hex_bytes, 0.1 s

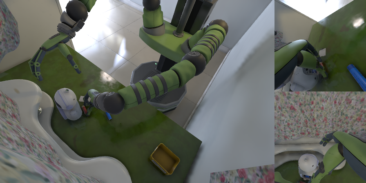R -255 435 361, 12 81 -57, -81 -25 -53, 118, tips 15 -28 141, 24 110 143, 6 111 144. L -180 624 310, -49 86 -15, 42 9 -90, 25, tips 16 -12 147, 15 -68 144, 6 -35 75. Camera 644, 9 82 56, 99 -11 0

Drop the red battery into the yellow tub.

8008008008008008000008008008008008008008008008007F97F67DA800800800E9D8008008008008008008057FD7EB
